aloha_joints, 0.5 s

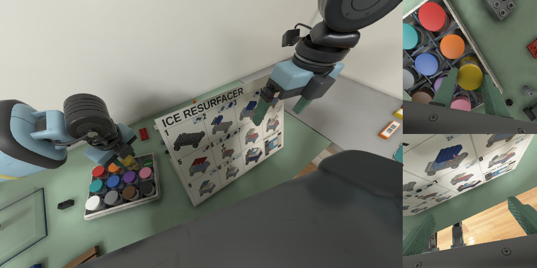R joints 16 131 29 131 126 -72 51, 366 -280 244, 0 0 -100, 0 -100 0, 110. L joints 114 35 -87 114 -102 95 -60, 472 144 77, 9 9 -99, 67 -74 0, 37. Torso joints 345. Base. Camera 205 -24 477, 57 -20 -80, -33 -95 0
[1.990, 0.619, -1.522, 1.986, -1.783, 1.657, -1.045, 0.33, 0.285, 2.279, 0.514, 2.281, 2.205, -1.258, 0.887, 1.00, 0.345, 0.000, 0.000, 0.000]

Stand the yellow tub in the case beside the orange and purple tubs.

[1.951, 0.616, -1.553, 1.976, -1.834, 1.618, -1.045, 0.47, 0.284, 2.280, 0.514, 2.280, 2.205, -1.257, 0.887, 1.00, 0.345, 0.000, 0.000, 0.000]
